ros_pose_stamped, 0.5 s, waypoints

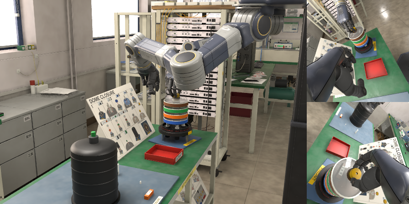R 479 -141 246, 0 -1 -100, 20 98 0, 23, tips 16 27 124, 24 64 125, 6 65 125, -10 42 56, -22 42 51. L 441 177 315, -14 -3 -99, -23 97 0, 29, tips 16 -16 107, 16 -78 107, 6 -44 74, -10 -40 66, -22 -39 60. Base. Camera -111 1341 611, 42 -87 -25, -90 -44 0
right_pose: {position: {x: 0.4790, y: -0.1415, z: 0.2462}, orientation: {x: 0.100, y: 0.995, z: -0.003, w: 0.002}}
right_gripper: {position: 0.0228}
right_thumb: {thumb_x: 0.0157, thumb_y: 0.0272, thumb_z: 0.1239}
right_index: {index_x: 0.0240, index_y: 0.0644, index_z: 0.1254}
right_middle: {middle_x: 0.0056, middle_y: 0.0654, middle_z: 0.1253}
right_ring: {ring_x: -0.0096, ring_y: 0.0421, ring_z: 0.0562}
right_little: {little_x: -0.0218, little_y: 0.0420, little_z: 0.0507}
left_pose: {position: {x: 0.4408, y: 0.1771, z: 0.3148}, orientation: {x: 0.114, y: -0.991, z: 0.008, w: 0.072}}
left_gripper: {position: 0.0294}
left_thumb: {thumb_x: 0.0162, thumb_y: -0.0163, thumb_z: 0.1072}
left_index: {index_x: 0.0163, index_y: -0.0776, index_z: 0.1072}
left_middle: {middle_x: 0.0061, middle_y: -0.0438, middle_z: 0.0741}
left_ring: {ring_x: -0.0098, ring_y: -0.0401, ring_z: 0.0657}
left_little: {little_x: -0.0216, little_y: -0.0392, little_z: 0.0596}
base: {forward: 0.0000, left: 0.0000, turn_left: 0.000}

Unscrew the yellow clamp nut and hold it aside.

right_pose: {position: {x: 0.4787, y: -0.1407, z: 0.2468}, orientation: {x: -0.406, y: 0.914, z: -0.003, w: 0.002}}
right_gripper: {position: 0.0079}
right_thumb: {thumb_x: 0.0162, thumb_y: 0.0440, thumb_z: 0.1196}
right_index: {index_x: 0.0230, index_y: 0.0554, index_z: 0.1229}
right_middle: {middle_x: 0.0056, middle_y: 0.0575, middle_z: 0.1225}
right_ring: {ring_x: -0.0097, ring_y: 0.0422, ring_z: 0.0560}
right_little: {little_x: -0.0214, little_y: 0.0415, little_z: 0.0515}
left_pose: {position: {x: 0.4410, y: 0.1771, z: 0.3146}, orientation: {x: 0.114, y: -0.991, z: 0.008, w: 0.073}}
left_gripper: {position: 0.0295}
left_thumb: {thumb_x: 0.0161, thumb_y: -0.0161, thumb_z: 0.1072}
left_index: {index_x: 0.0162, index_y: -0.0777, index_z: 0.1071}
left_middle: {middle_x: 0.0061, middle_y: -0.0438, middle_z: 0.0742}
left_ring: {ring_x: -0.0098, ring_y: -0.0401, ring_z: 0.0658}
left_little: {little_x: -0.0214, little_y: -0.0392, little_z: 0.0597}
base: {forward: 0.0001, left: -0.0001, turn_left: 0.000}
